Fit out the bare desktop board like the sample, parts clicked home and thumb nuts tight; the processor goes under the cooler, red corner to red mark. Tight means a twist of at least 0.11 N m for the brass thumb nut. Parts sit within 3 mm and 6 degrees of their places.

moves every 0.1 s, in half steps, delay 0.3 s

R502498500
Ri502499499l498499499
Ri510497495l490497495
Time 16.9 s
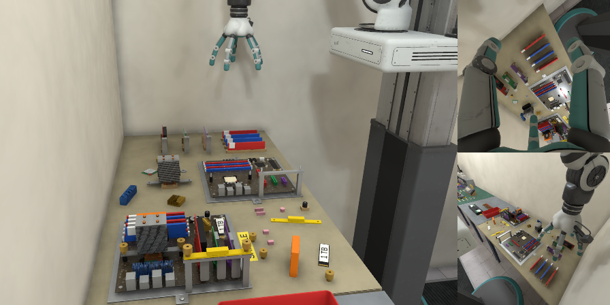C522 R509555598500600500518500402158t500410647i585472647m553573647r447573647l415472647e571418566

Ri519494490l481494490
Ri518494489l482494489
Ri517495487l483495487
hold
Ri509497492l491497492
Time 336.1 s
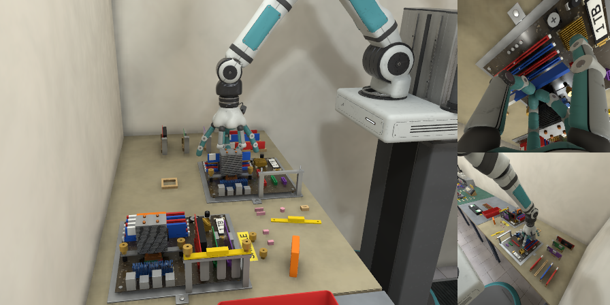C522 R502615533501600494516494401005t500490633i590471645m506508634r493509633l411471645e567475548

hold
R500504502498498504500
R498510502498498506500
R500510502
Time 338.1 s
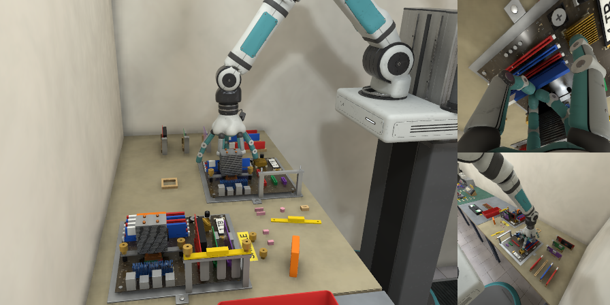C522 R502619533502600494517494402005t500490633i589471645m507508633r493508633l411471645e565477548

hold
Rt500503498m498497498r501499499
Rt500500501m500499500r500500501
Rt500499500m500501500r500501500
Rm501501500r499501500
Rt500498500m501502500r499502500
Rt500498500m501502500r498503500
Rt500498500m501503500
Rr498504501
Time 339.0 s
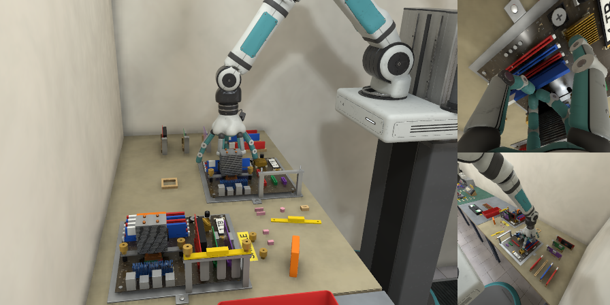C522 R502619533502600494517494402006t500489633i589471645m507509633r493508632l411471645e565477548

R502494500m501503501r498504502
R502486500
R502484502504500502500m501503501r498504502
R502488502510498504500m500500501r499504502
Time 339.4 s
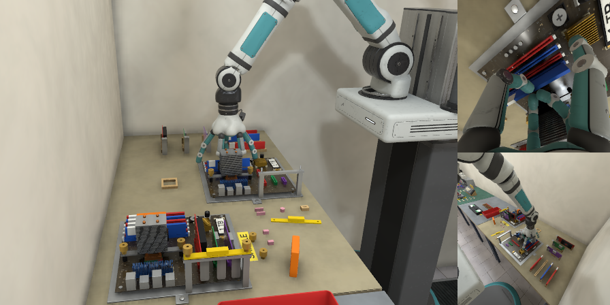C522 R502618533502600494517494402009t500487633i589471645m508510632r492509632l411471645e565477548

R502494502510498504500m500499500
R502498500506500502500
Rr501503501
hold
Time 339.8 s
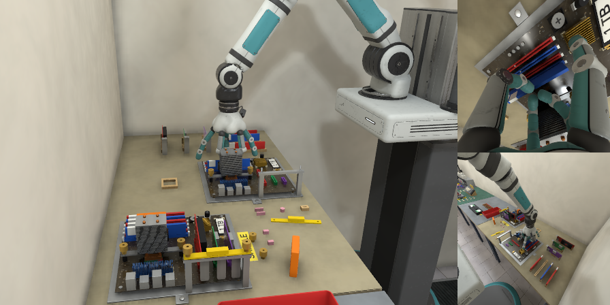C522 R502616534500600499517499401012t500487633i589471645m509512634r490511633l411471645e567476547

Rt500504500i524492484m497497499r504498500l476492484
Rt500505500m496495499r504496499
Rt500505500r504495499
Rt500505500m496495500r504495499
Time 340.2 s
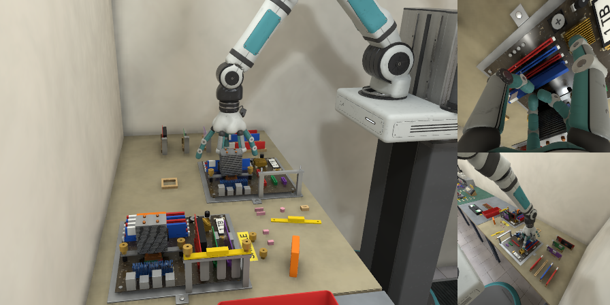C522 R502616534500600499516499401010t500488633i595469642m508510633r491511634l405469643e567476547

R500502502t500504500m495495502r505495501
R500506502t500503498m497498497r504498497
R502510502t500507495i495502504m494495494r506495494l504501503
R502510502t500504497i493503506m496497496r504497496l506502505
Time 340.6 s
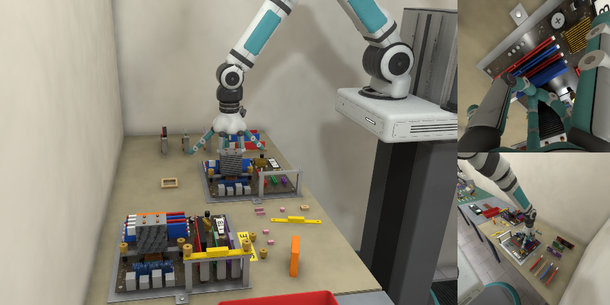C522 R502617534500600500517500401000t500493634i613463629m506505635r493506635l389464631e567476547

R502510502i494502505
R502514502i494502505
R502520504i495501504m496499498r504498498l497499498
R504524504i497501502m496499499
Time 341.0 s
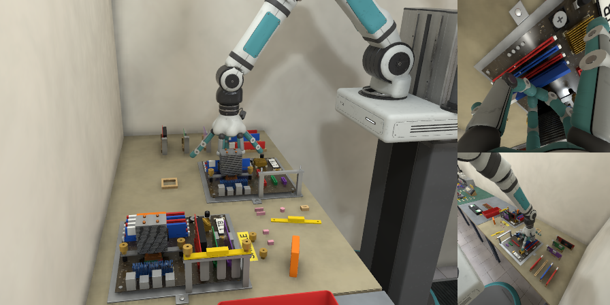C522 R502618534500600500517500401000t500494633i607466634m506504633r494505633l396466637e565477546

R504526504t500502499i499500500
Rt500510492m491492493r508492492
Rt500518483i498501501m486486485r513486484l499500499
Rt500522478i494502504m483482480r516482480l501500501
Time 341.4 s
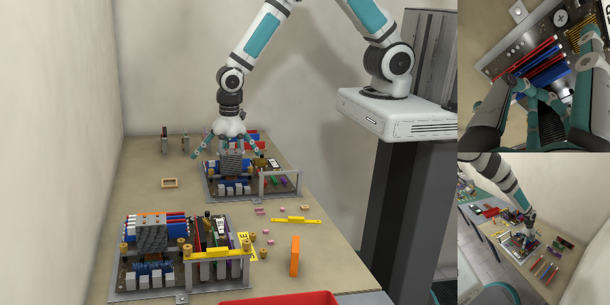C522 R502619533500600500517500401000t500494632i602467638m507504632r494505632l395466637e565478546

Ri494502504l503501502
Ri493502504
Ri493502504l502501502
Ri494502503l504501503
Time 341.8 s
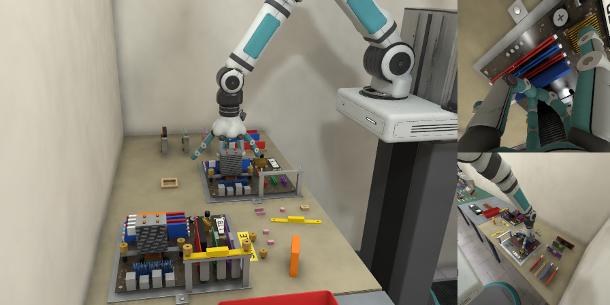C522 R502619533500600500517500401000t500496631i598468640m507504631r494504631l397467638e565478546

Rl505501503
Ri497501501l502501501
hold
Rl502501501
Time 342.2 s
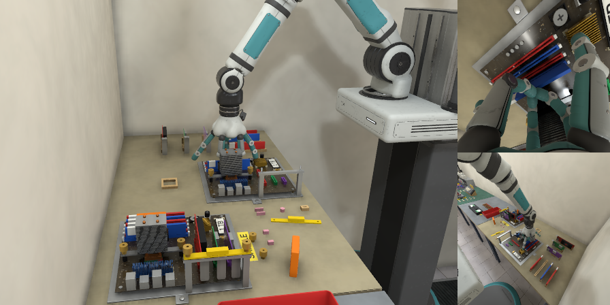C522 R502619533500600500517500401000t500496631i591470644m507504631r494504631l401468641e565478546

Rl504501502
Rl504501502
R502506506l504501502
R502478504500500500500l504501502
R505454514498500500500t500519480i503499499m485485482r514485482l501500500
R511442532t500508489i512496494m492494490r508494490l491497495
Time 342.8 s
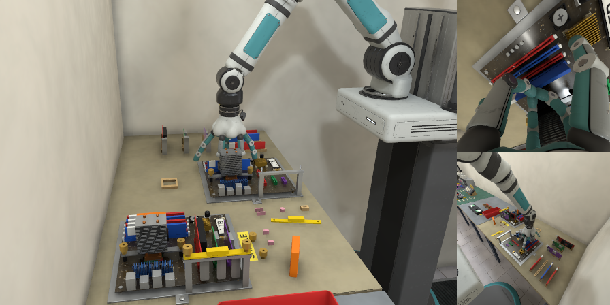C522 R502619533500600500517500401000t500496631i589471645m507503632r494504632l406469643e565478546

R520450555498500500500t500494498i514495492m500505498r500504498l485495490
R527464579496500500500t500489500i516495489m503509500r497508500l485495490
R534478597494502498500t500491502i512496491l489497491
R536488605494502498500i510497492m501506501l492498493
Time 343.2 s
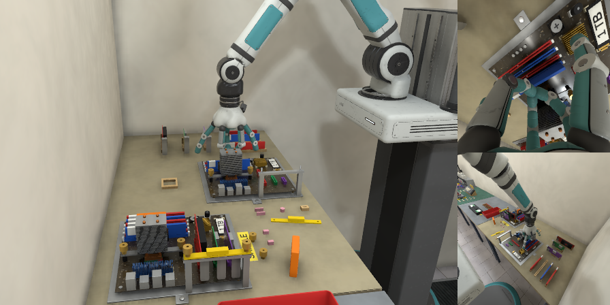C522 R503610538500600499517499401000t500495631i596469642m507503632r494504632l403468641e573471551

R536498607494500498500m500503501
R536508605496500498500
R531518591498500498500r500501500
R525528571498500498500
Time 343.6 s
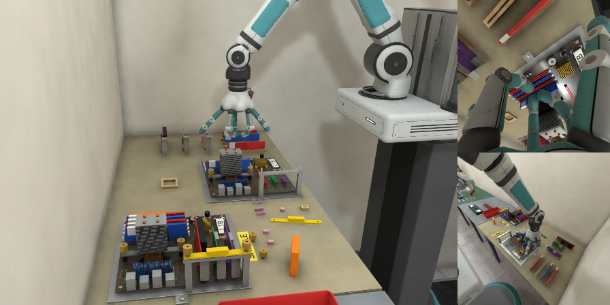C522 R510606559500600494516494401013t500485632i611464630m509512632r491511632l389464631e579467561

R518534547
R509538524
R504530506
hold
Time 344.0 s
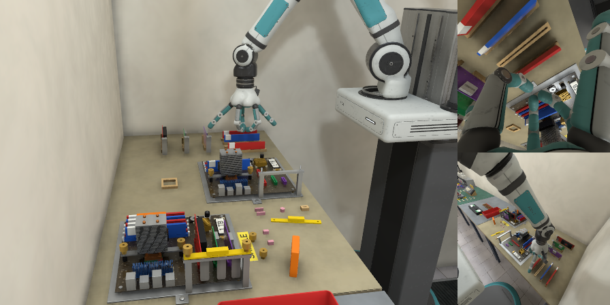C522 R516611577502600491516491402014t500485632i613463629m509513632r491512632l387464629e577469569

R502500500
hold
hold
hold
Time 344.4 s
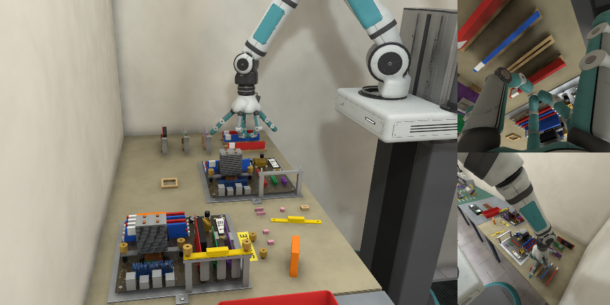C522 R517616579502600492516491402014t500485632i613463629m509513632r491512632l387464629e574471569

R502508500
R504516500
R506518500498502500500
R506518500
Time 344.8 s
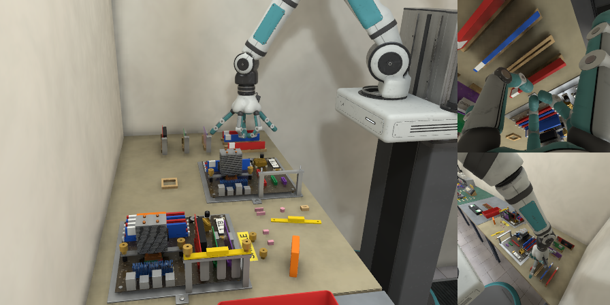C522 R517616579502600492516492402014t500485632i613463629m509513632r491512632l387464629e574471569

R504514500
R502512500
hold
Rt500502500m499498500r501499500
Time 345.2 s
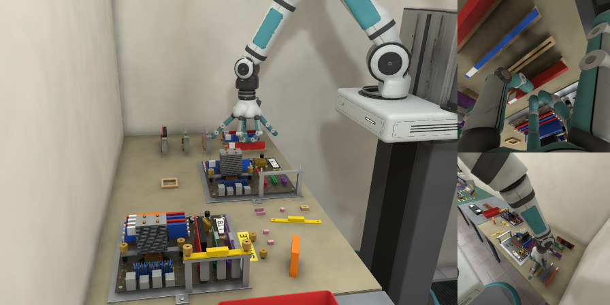C522 R518620578502600491515491402014t500485632i613463629m509513632r491512632l387464629e571473570

Rt500505500m498496500r503496500
Rm497496500
Rt500505500m497496500r503496500
Rt500505500m497496500r503496500
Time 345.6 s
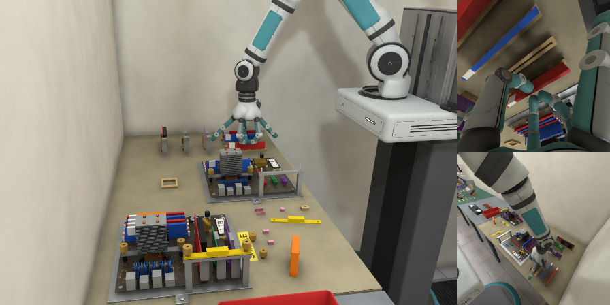C522 R518621578502600491515491402011t500487632i613463629m508511633r492511633l387464629e571473571

Rt500500499m499499499r501499499
Rt500502498i499500501m498497497r502497497l501500501
Rt500504496i496501504m497496495r503496495l505501504
Ri493502506l506502505
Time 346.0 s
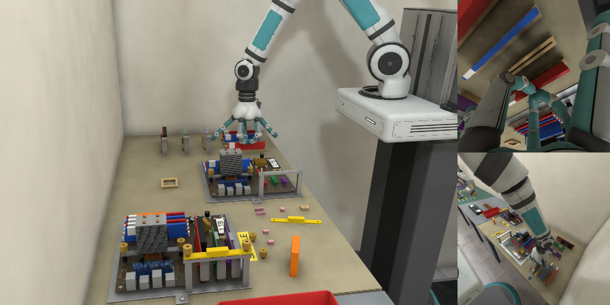C522 R518621578502600491515491402005t500490633i613463629m507509634r493509634l387464629e571473570

Ri493503506l506502505
Ri494502505l506502505
Ri494502505l506502505
Ri494502504l506502504
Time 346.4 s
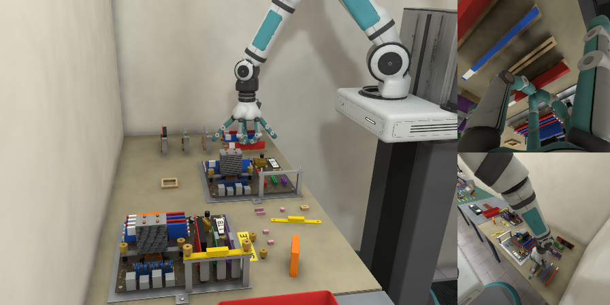C522 R518621578502600491515491402005t500490632i607465634m507509633r493509633l393465634e571474571

Rl506502504
Ri497501502l507502504
R502496500i495502503l507502504
R502478500i494502503l507502504
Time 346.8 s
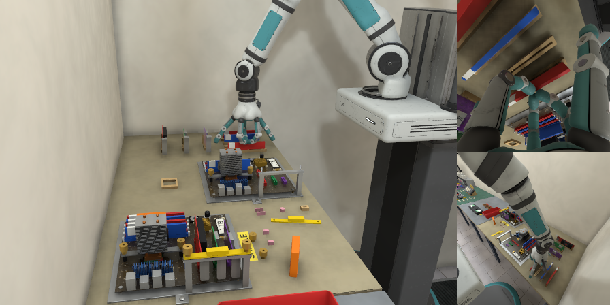C522 R518621578502600491515491402005t500490632i599468640m507509633r493509633l400468639e571473571

R500458498i496501502l506502503
R501444482i496501502l505502502
R507440462i496501502
R514452437498500500500
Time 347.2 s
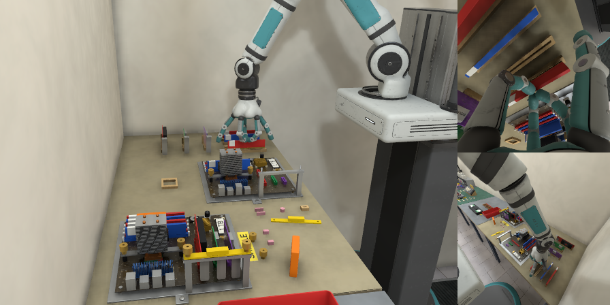C522 R518617578502600491515491402005t500490632i594470643m507509633r493509633l408470644e574471570

R515468417
R501482410
R477492413496498500500
R449502416
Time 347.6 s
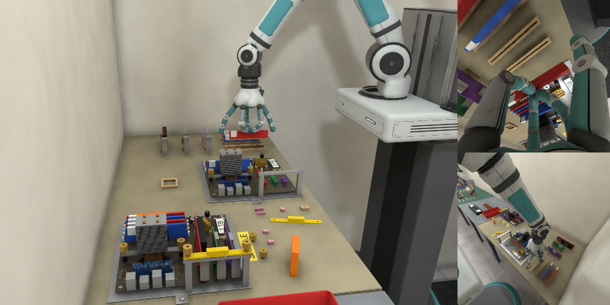C522 R520607565501600491515490402005t500490632i591470645m507509633r493509633l411471645e583465563

R429510419
R431520429498500500500
R446526446496500500500
R469532469
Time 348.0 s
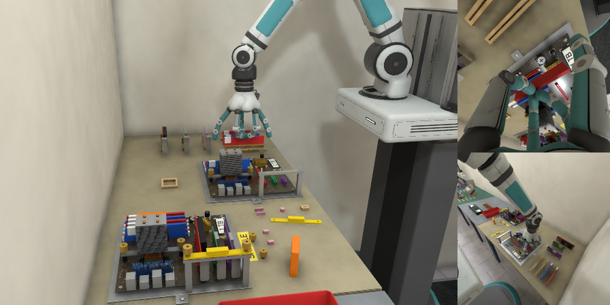C522 R509607546502599489516489402005t500490632i590471645m507509633r493509633l411471645e576469555

R487536486
R498522498
R502506502
hold
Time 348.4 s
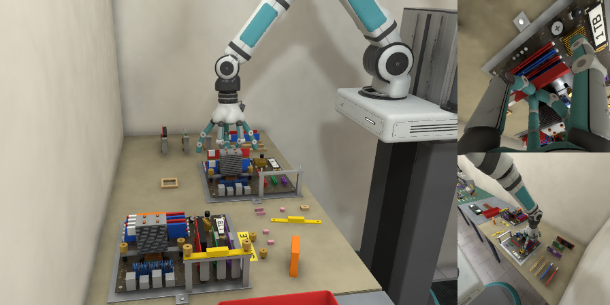C522 R501614537502599488516488402005t500490632i590471645m507509633r493509633l411471645e567475552

hold
hold
R500504502504500504500
R500508502506502506500
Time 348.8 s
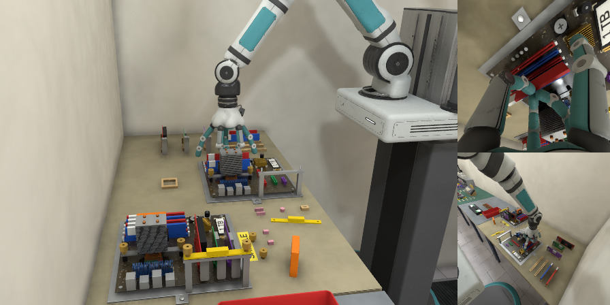C522 R501615537502599488516488402005t500490632i590471645m507509633r493509633l411471645e567476552

R500508500
R500508500500500502500t500505496i499501500m497497497
R502506502
R502504502
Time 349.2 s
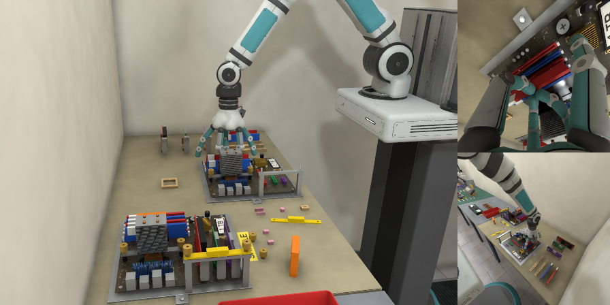C522 R501617537499600491515491402005t500490632i590471645m507509633r493509633l411471645e566476551

R504502502
hold
R506498502
hold
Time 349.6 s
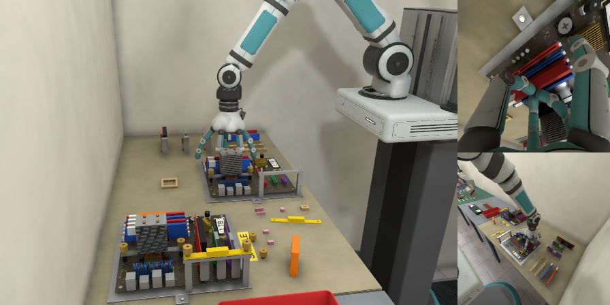C522 R501618537499600490515491402005t500491632i589471645m507509633r493509633l411471645e566476551

R502500502500500498500
R500502502502500496500
R500502502502500496500
R500502500500500496500
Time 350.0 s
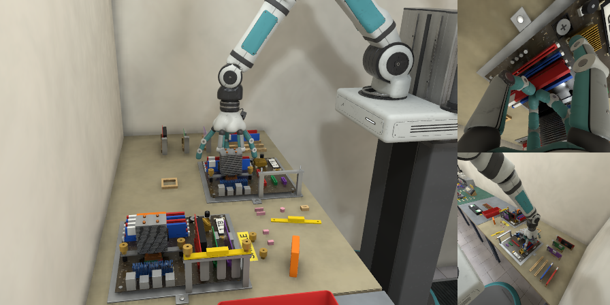C522 R502618537499600490515491402005t500491632i589471645m507509633r493509633l411471645e566476551

hold
R500500502
hold
hold
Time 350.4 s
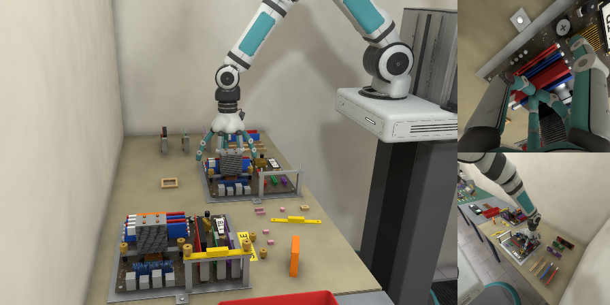C522 R502619537502600491515491402005t500491632i589471645m507509633r493509633l411471645e564478551

hold
Rt500502498m499498498r502498498
Rt500499500m500499500r500499500
Rm500501500r500501500
Rt500499500m501501500r499501500
Rt500499500m501502500r499502500
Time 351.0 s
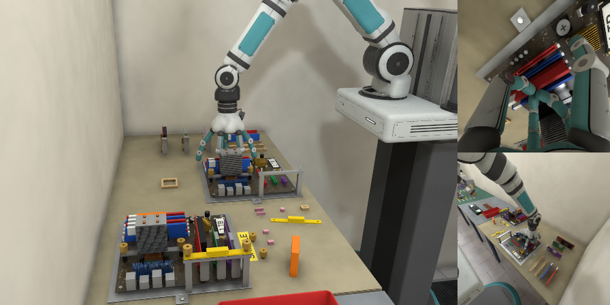C522 R501619537502600491515491402006t500490632i589471645m507509633r493509633l411471645e564478551

Rt500498500i502499499l498499499
R502494500i503499499l497499499
R502484500m501502501
R502480502506500502500i508497496m500501500l492497496
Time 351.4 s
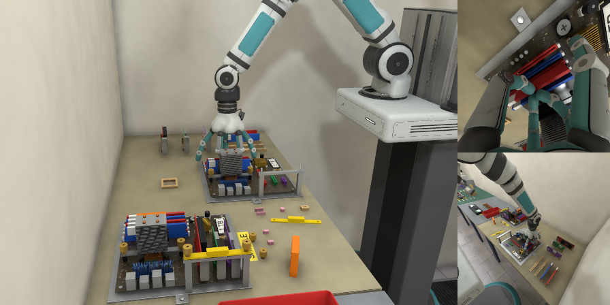C522 R501619537502600491515491402008t500489632i589471645m508510633r492510633l411471645e564478551

R502488504514500503500i513496492l486495491
R502498504516500503500i513496492l485495490
Ri512496491m500499500l487496491
R500498502i509497493l491497493
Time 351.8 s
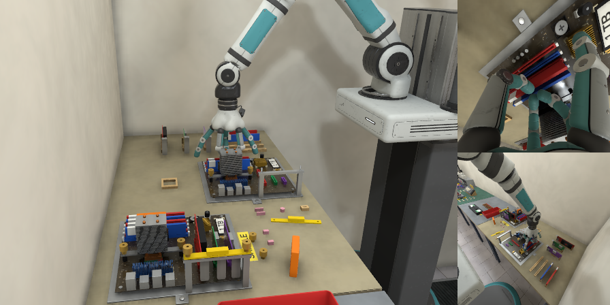C522 R501616538501600496515496401010t500488632i598468641m508511633r492511633l402468640e566476550

Rt500499501i504498496
Rt500503501i504498496m498497500r502497500l498499498
Rt500505501m496496500r503496500
Rt500505500m496496500r503496500
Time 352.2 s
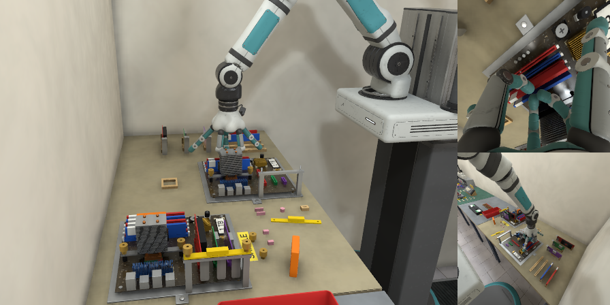C522 R501616538500600500515500401010t500488632i610464632m508510633r492511633l389464631e567476549

Rt500506499m496495500r504495500
R502502502t500501499m497498499r503497499
R502506502t500507495i498501502m494494494r506494494l501501501
R502510502t500504497i494502505m495496495r505497495l508503507
